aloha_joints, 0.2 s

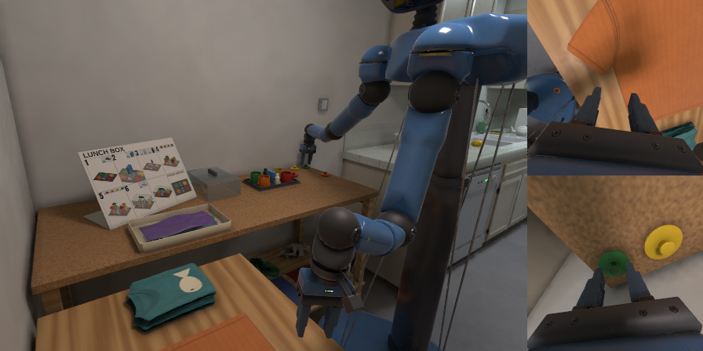R joints 77 50 39 0 -76 0, 236 -865 38, 5 -22 -97, 97 24 0, 38. L joints 46 15 102 5 -111 -128, 404 529 49, 12 1 -99, 99 10 12, 47. Torso joints 690. Base. Camera 516 1019 516, -1 -96 -29, -100 0 2
[0.809, 0.258, 1.774, 0.086, -1.935, -2.242, 0.50, 1.336, 0.871, 0.682, 0.001, -1.328, -0.005, 0.41, 0.690, 0.000, 0.000, 0.000]

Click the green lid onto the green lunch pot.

[0.809, 0.258, 1.774, 0.086, -1.935, -2.242, 0.50, 1.336, 0.896, 0.603, 0.001, -1.275, -0.005, 0.36, 0.690, 0.000, 0.000, 0.000]
